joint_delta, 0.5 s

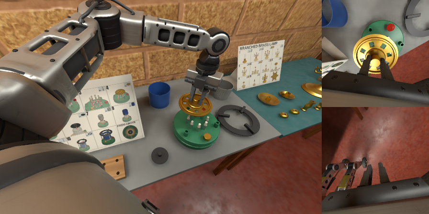R joints 98 91 -112 117 -97 77 18, 323 -413 132, 0 0 -100, 15 -99 0, 19. L joints 100 26 -105 84 103 -83 55, 486 110 206, -6 1 -100, -1 -100 -1, 27. Torso joints 440. Base. Head 32 46. Camera 108 42 534, 59 36 -72, 52 -85 0

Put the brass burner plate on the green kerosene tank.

R500501500500500500499500 L442442492443467540506491 B500500500 E500500
